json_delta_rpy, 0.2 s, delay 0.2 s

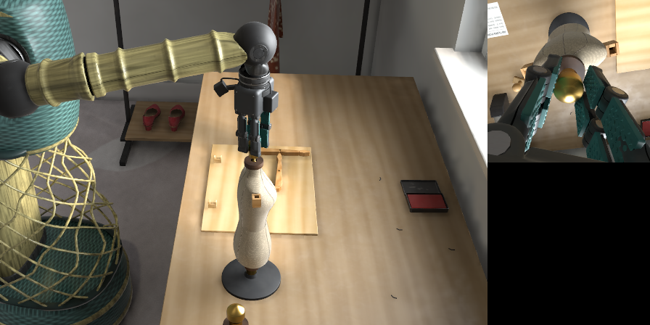R 835 -452 416, 1 0 -100, 29 96 0, 27. Base. Camera 1039 -1628 1220, -15 80 -58, 98 20 1

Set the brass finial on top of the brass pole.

{"arm": {"grip": 0.00}}
